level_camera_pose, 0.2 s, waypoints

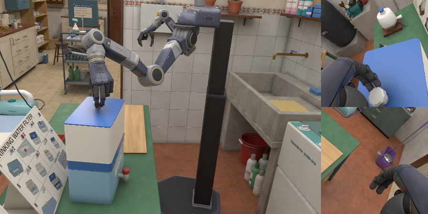R -80 340 2028, 0 100 0, -98 0 -18, 53, tips 15 13 124, 24 81 126, 7 81 125, -10 40 66, -21 39 59. L -212 387 996, -1 100 0, -43 0 90, 31, tips 15 -23 124, 24 -70 125, 6 -70 126, -10 -41 66, -21 -39 59. Base. Camera 740, 2 37 93, 100 -6 0
R480585757500600500402500482053t500500500i500500500m500500500r500500500l500500500 L447597499499600500457500590031t500500500i500500500m500500500r500500500l500500500 B500500500

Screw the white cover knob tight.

R480585757500600501401500483053i501500500 L447597499499600500475500597012t501483496i499507498m500508497r500500497l501500497 B500499500
